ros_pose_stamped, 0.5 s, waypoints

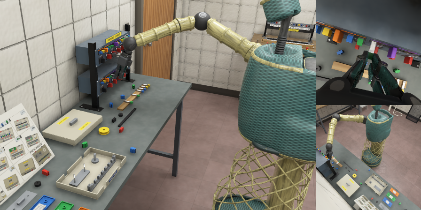R 981 -98 1050, 33 1 -94, 1 -100 0, 12. Base. Camera 83 1638 1851, 30 -83 -46, -93 -36 4
pose: {position: {x: 0.9808, y: -0.0984, z: 1.0500}, orientation: {x: -0.986, y: -0.007, z: -0.169, w: 0.003}}
gripper: {position: 0.0125}
base: {forward: 0.0000, left: 0.0000, turn_left: 0.000}

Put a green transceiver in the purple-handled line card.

pose: {position: {x: 0.9808, y: -0.0986, z: 1.0498}, orientation: {x: -0.986, y: -0.007, z: -0.169, w: 0.003}}
gripper: {position: 0.0275}
base: {forward: 0.0001, left: 0.0000, turn_left: 0.000}
